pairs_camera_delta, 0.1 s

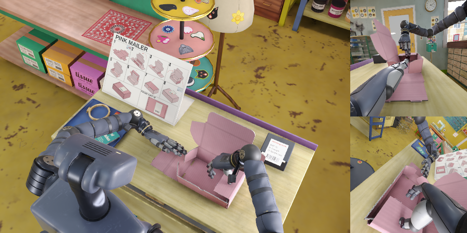R 178 239 1433, 9 69 72, -84 -33 43, 56, tips 15 11 124, 24 82 126, 6 83 125, -10 40 66, -22 39 60. L -54 186 1574, 18 98 10, -89 12 44, 28, tips 55 -104 74, 27 -141 100, 4 -154 102, -17 -145 97, -40 -123 85. Base. Camera 2190, 1 -64 -76

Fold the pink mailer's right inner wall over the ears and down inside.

R: position x=+1 y=+4 z=+4 rotation rx=+0.2 ry=-0.5 rz=+0.4 grip=-2 thumb thumb_x=-1 thumb_y=+2 thumb_z=+0 index index_x=+0 index_y=+0 index_z=+0 middle middle_x=+0 middle_y=-1 middle_z=+0 ring ring_x=+0 ring_y=+0 ring_z=+0 little little_x=+0 little_y=+0 little_z=+0 | L: position x=+14 y=+19 z=-15 rotation rx=+0.1 ry=+0.0 rz=-0.1 grip=-1 thumb thumb_x=+0 thumb_y=+0 thumb_z=+0 index index_x=+0 index_y=-3 index_z=-4 middle middle_x=+0 middle_y=+1 middle_z=+0 ring ring_x=+0 ring_y=+0 ring_z=+0 little little_x=+1 little_y=+0 little_z=+0 | base forward=+0 left=+0 turn_left=+0.0
